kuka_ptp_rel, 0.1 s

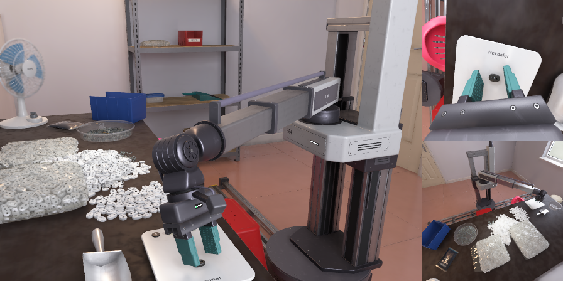R joints -36 231 227 21 -85 -78, 720 565 767, -14 34 -93, 92 39 0, 42. Torso joints 467. Base. Camera 902 1098 1150, -34 -90 -29, -94 35 0

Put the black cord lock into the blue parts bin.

SET_torso({t1 -2.7})
